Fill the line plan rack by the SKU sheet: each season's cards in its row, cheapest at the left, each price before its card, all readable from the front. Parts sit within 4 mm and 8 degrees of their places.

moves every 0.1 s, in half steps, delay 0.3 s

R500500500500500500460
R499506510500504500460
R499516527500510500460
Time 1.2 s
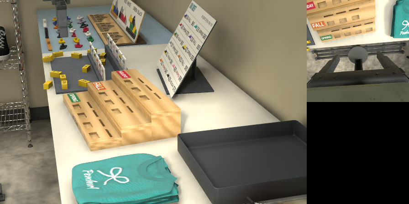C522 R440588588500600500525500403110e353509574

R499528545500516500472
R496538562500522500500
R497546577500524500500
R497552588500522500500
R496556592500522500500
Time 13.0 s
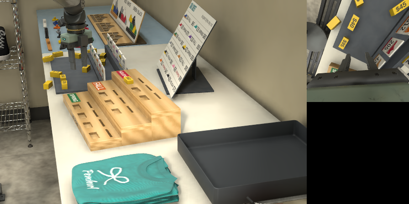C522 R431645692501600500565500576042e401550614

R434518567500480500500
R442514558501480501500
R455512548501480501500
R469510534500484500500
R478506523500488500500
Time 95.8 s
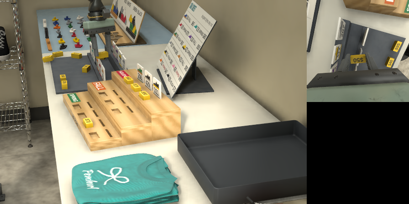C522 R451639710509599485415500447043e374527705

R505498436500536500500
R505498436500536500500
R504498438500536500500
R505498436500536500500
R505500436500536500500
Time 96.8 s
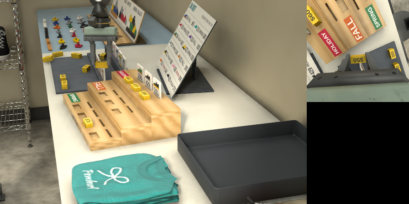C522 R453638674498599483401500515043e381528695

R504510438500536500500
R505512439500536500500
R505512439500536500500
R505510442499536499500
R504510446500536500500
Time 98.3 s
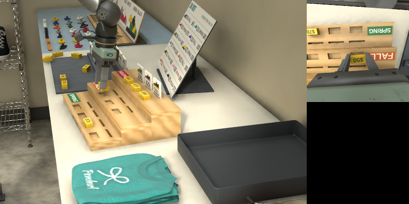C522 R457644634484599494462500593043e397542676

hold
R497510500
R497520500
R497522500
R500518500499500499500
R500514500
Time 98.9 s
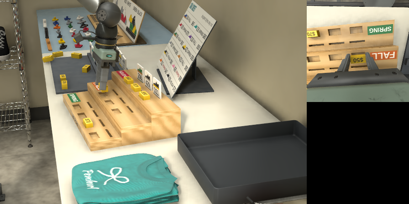C522 R457645634484599494465500594043e397543676

R500510500
hold
hold
hold
hold
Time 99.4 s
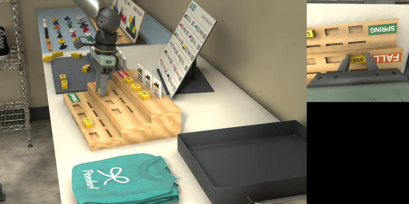C522 R456649634484599494465501594043e398545676

R500500500500500500523
hold
hold
hold
R500492503
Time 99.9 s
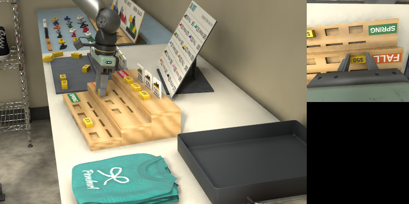C522 R456649634484599494465500594057e398545676

R500476506500498500500
R501464517500490500500
R503462535501478499500
R505466559503468497500
R504476581503466497500
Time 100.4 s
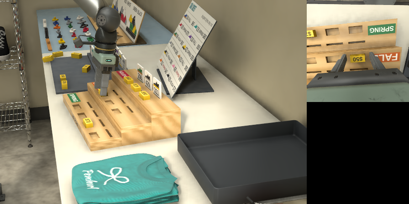C522 R457647634484599494464500593066e397544676

R507484595501464496461
R507486597501464496500
R506488599503466497500
R507490600504466498500
R506492602504464498500
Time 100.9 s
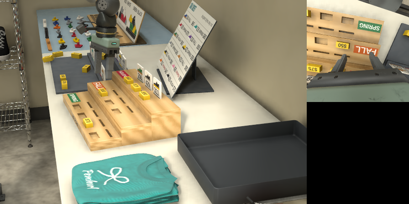C522 R458639652489599491439500579052e391536685

R506492602503464497500
R506492599503464497500
R506492599504464498500
R507492600504466498500
R506494602504466498500
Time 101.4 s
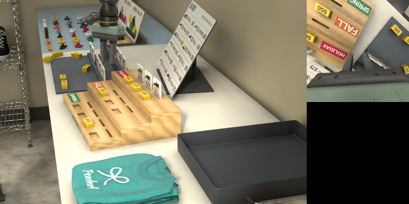C522 R459636680495600491416500554027e385533696

R506496602506464500500
R505496600506464500500
R505498597504466498500
R504498595504466498500
R504496583506464500500
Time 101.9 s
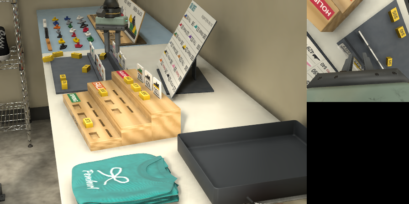C522 R461634706499600494403500526027e382535703

R504498569504464501500
R503498552504468501500
R503500538503476500500
R502498521503484500500
hold
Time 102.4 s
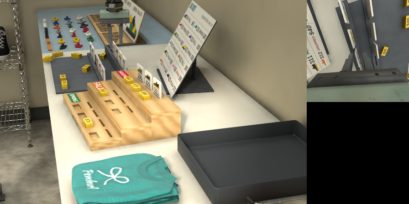C522 R462633731500600498400500491027e382541709

hold
hold
hold
R500520500
R499538499
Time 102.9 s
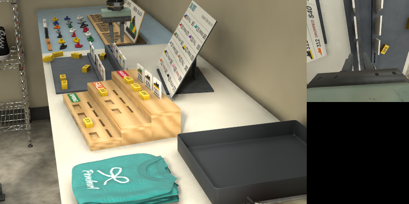C522 R462633738500600500403500475027e383543709

R499542499
R500532500
R500524500
R500516500
hold
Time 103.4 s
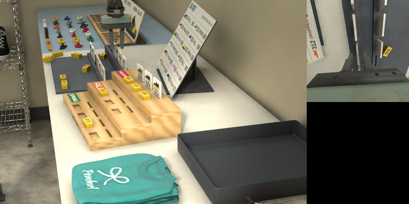C522 R462640738500600500403500475027e384545710

hold
R500500500500500500473
hold
hold
hold
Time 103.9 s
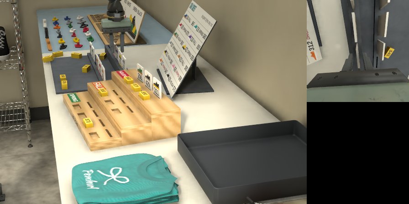C522 R462643738500600500403500475026e384547710

R500496500
R500482500
R500462500
R500440497
R500424492
R501418482500498500500
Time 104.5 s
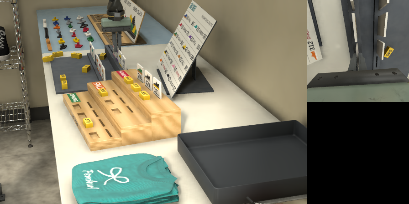C522 R462643738500600500403500475004e384546710

R502422472
R504444457500498500500
R504470443
R503494423499498501500
R504506408499496501500
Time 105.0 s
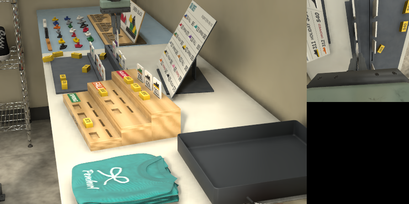C522 R462624735500600500403500474004e380536706

R507512399
R507514396500498500500
R507514396
R507516396500498500500
R507516396500496500500
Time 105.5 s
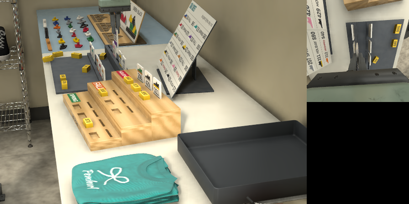C522 R463619715500600500404500472004e381528697

R505514395
R505514395500498500500
R508514395500498500500
R508516395500498500500
R507516396499496499500
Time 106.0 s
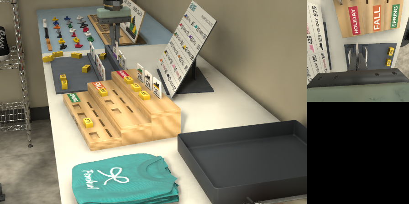C522 R465624683500600500405500470004e384525684

R505520401
R504524408500498500500
R503528423500498500500
R504528440
R503522459500498500500
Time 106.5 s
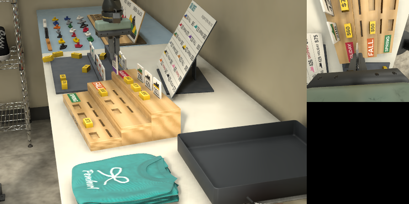C522 R467628654500600500406500467004e389527670

R502516472
R501508487
hold
R500500500
hold
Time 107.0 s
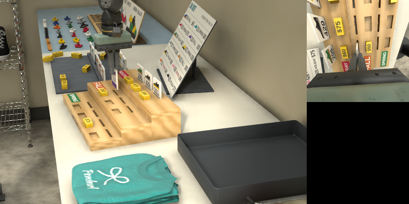C522 R468635639500600500406500465004e393532661

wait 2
R500510500500498500500
R500520500
R500522500
R500520500
R500518500
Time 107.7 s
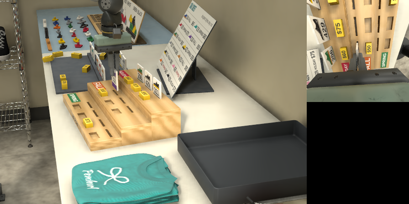C522 R468636638500600500406500465004e393532661

R500518500
R500514500
R500510500
hold
hold
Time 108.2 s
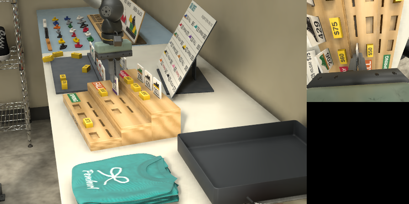C522 R468641638500600500406500465004e395535661

R500500500499498501510
R500500500499500501506
R500500500500500500500
hold
R500496500500500500505
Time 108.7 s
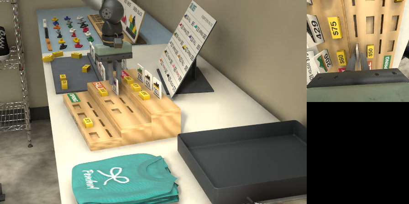C522 R468643638500600500407500464013e395536661

R500482500
R499464501
R495458509500496497500
R489460520500492497500
R477476539500488500500
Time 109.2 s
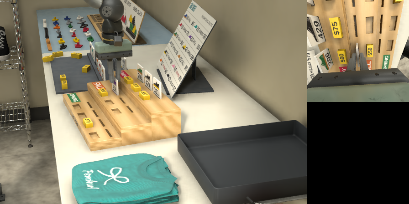C522 R468640638500600500407500464010e395535661

R465496558499484499527
R454506575500482497500
R446510587500484497500
R443512590500484497500
R445512591500484497500
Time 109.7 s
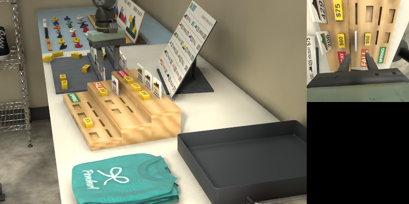C522 R462634649502600499411501454042e389526665

R445512591500484497500
R445512591501484499500
R445512591501484499500
R445512588500484497500
R445512591500482497500
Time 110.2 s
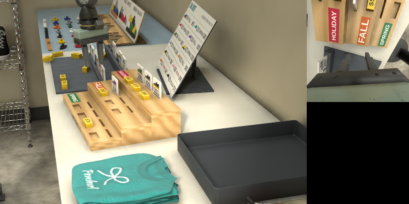C522 R446637674505600500419504441042e379517677

R445512591501482499500
R445512591501484499500
R443512590503484497500
R445512591503484497500
R446510589500484497500
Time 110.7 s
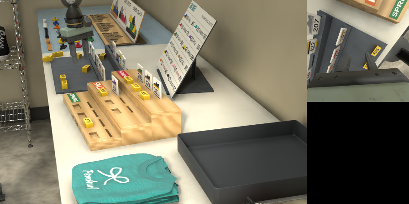C522 R431640699507600502430506429042e370512687

R445512591500484497500
R442512591501484499500
R445512591503484497500
R445512591503484497500
R445512591501482499500
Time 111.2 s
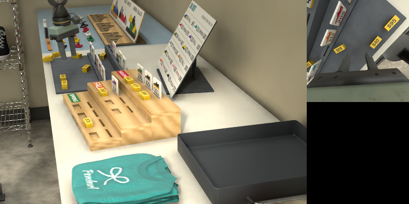C522 R415644724510599504443509419042e362512699

R445512591501482499500
R445512591503484497500
R445512591503484497500
R445510588503484497500
R447510582503484497500
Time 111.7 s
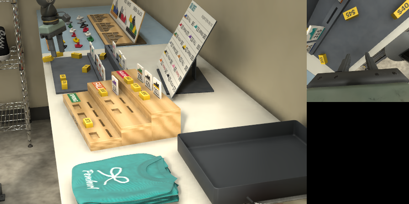C522 R399647750511599507457511410042e353515712

R456508571501484499500
R465508558501484499500
R476506543503486497500
R482504527503490500500
R492502514
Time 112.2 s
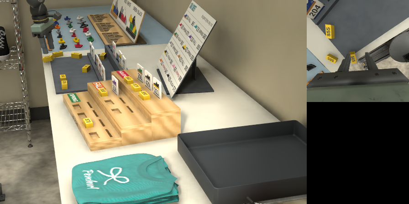C522 R385650772512599511472514405042e343519724

R499500504500498500500
hold
hold
hold
hold
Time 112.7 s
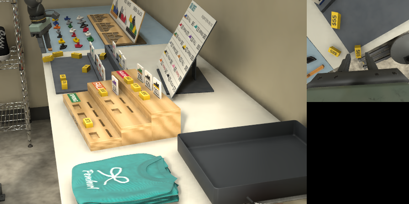C522 R382651777512599513478515404042e341521726

hold
R501500499
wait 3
R499518501
R499536504
R500538506
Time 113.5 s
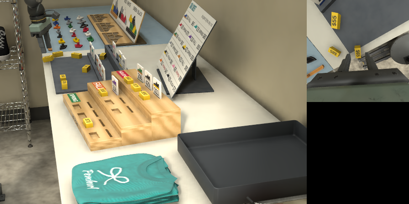C522 R382651777512598513478515404042e342521726

R502530504
R502522504
R500514503
hold
hold
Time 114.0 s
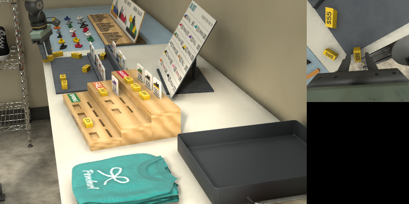C522 R382659778512599512478515404042e343526729

R500500500500502500471
hold
hold
hold
R501498499
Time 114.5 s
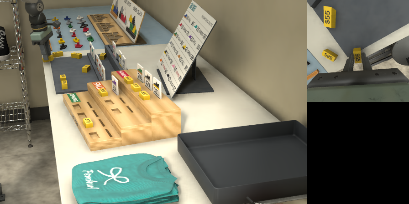C522 R382660779512598513477515404019e344528730

R501482499500498500500
R503466494500496500500
R508462480499486501500
R517470464497474503500
R529480442499468504500
R537488422499468504500
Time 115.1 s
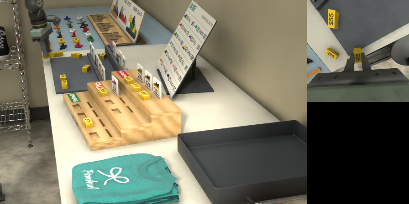C522 R383655777511599513480515403019e343525728

R544492409497466506500
R545492408497466506500
R548492405497466503500
R548492405497466503500
R546494404496466504500
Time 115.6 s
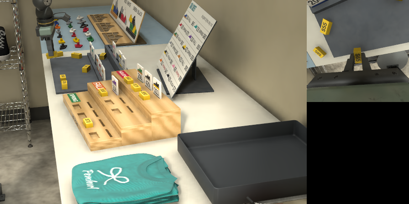C522 R392650758504599513510513401019e357518712

R546494404496466504500
R546492404494468503500
R549492404494468503500
R548492405496466502500
R546494404496466502500
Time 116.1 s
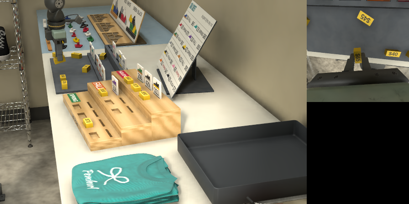C522 R406648731496599510541511410019e371515691

R546492404496466502500
R549492404496466502500
R549492404494466500500
R549492404494466500500
R548494402494466500500
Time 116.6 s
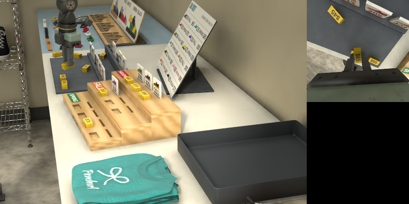C522 R419646704492600504568508427019e378515673

R548494402494466500500
R548492405494466500500
R549492406494468500500
R549492404494468500500
R551492402496466499500
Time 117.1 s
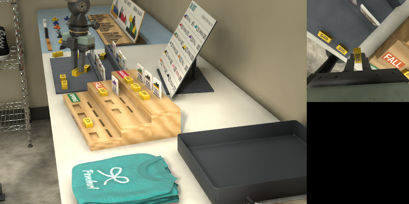C522 R433644677491600497588506453019e382518658

R551492402494466497500
R549494404494466497500
R551496405494466497500
R551500405496466496500
R549502406496466496500
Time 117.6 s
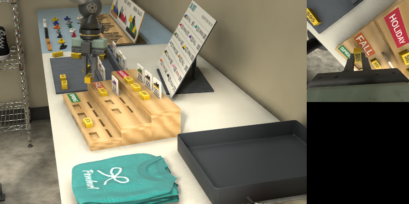C522 R446642653494599490598504481019e384522645

R545506414497466497500
R540508425497466497500
R533508438496468496500
R524508457496474496500
R516508471497480497500
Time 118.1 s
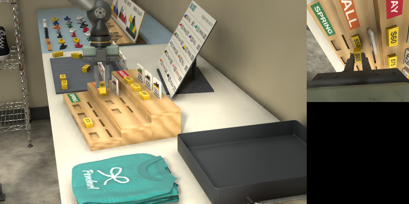C522 R461642625501599485599502517019e387530632

R508504486499488499500
R503500497
hold
hold
R499510501
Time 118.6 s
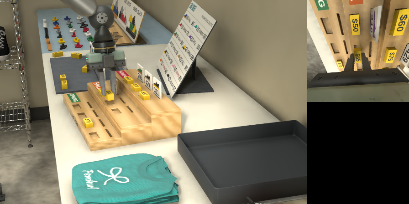C522 R466644616506598484593500536019e388535626

R500520503501502499500
R500524503
R500520500
R500514500
R500508500
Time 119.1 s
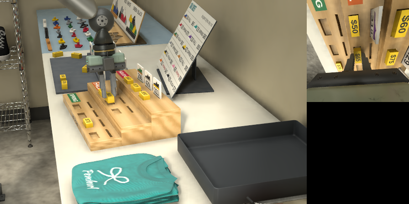C522 R466647616506599484594500535019e388536626

hold
hold
R500504500499500501523
hold
R500502500500500500500
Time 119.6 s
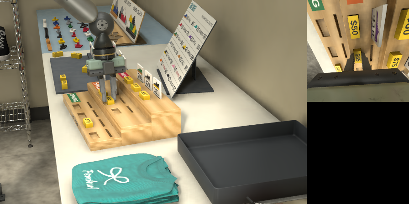C522 R466649616506599484594499535019e389537626

R500498500
R501492501
R499476504
R496458513
R494444527501500501500
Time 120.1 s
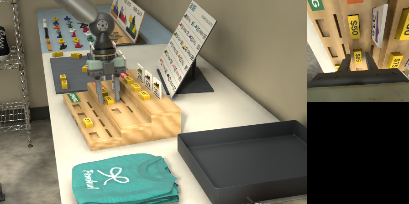C522 R466650616506599484594500535042e390538626

R492440544504502501500
R488446557
R484460570501502501485
R483482585501502501500
R482498595503502503500
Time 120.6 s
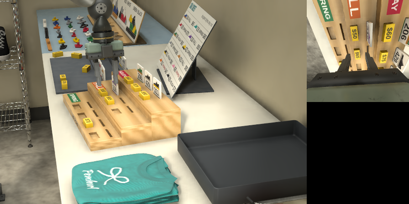C522 R464638622506599485594500534042e386530629

R479504601
R478506603503502500500e503490538
R476506604503502500500
R478506603504500501500
R479506604
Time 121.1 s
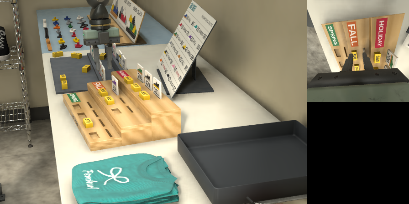C522 R459633649504599487595500532027e384523640

R479506604501502501500
R479506604503502503500
R478506603504502501500
R478504603
R478504603503502500500
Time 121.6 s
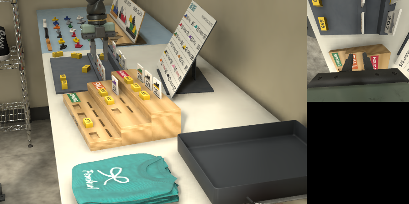C522 R452635678503599489595500531027e385521653

R479506604
R479508604503502503500
R478508605
R478506603503500500500
R478504603503502500500
